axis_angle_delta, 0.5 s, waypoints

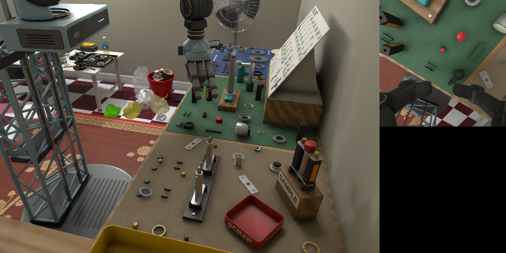R 539 71 913, 0 0 -100, 41 -91 0, 31, tips 0 -29 158, 30 122 160, 0 26 160, -30 124 157. Base. Camera 634 -916 1359, -10 84 -54, 99 12 0

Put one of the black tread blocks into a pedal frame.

position: -1.7 12.5 -2.0; rotation: 0.00 0.00 -1.00 18.7; thumb: 0.0 0.0 0.0; index: 0.0 0.4 -0.4; middle: 0.0 0.0 0.0; ring: 0.0 0.0 0.0
base: 0.0 0.0 0.0
